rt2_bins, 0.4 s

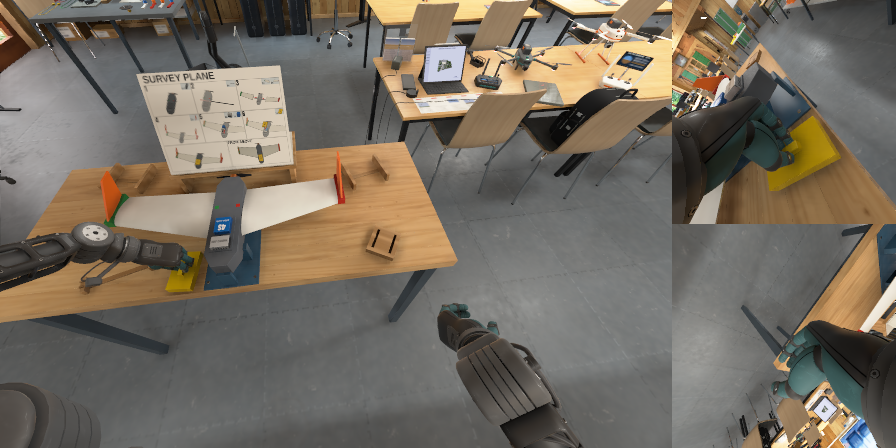R 478 -138 193, 75 -45 -48, 0 73 -69, 33, tips 15 23 124, 21 71 126, 4 71 126, -12 71 121. L 260 591 39, 14 11 -98, -61 79 0, 8, tips 14 -31 125, 23 -54 126, 6 -55 125, -10 -41 59. Base. Head 31 55. Camera 221 38 721, 49 30 -82, 52 -85 0

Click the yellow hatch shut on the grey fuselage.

0 128 128 128 128 128 128 166 128 128 128 128 128 128 128 128 128 128 128 128 128 126 153 130 127 121 255 128 128 128 128 128 128 128 128 128 128 127 127 128 128 128 128 128
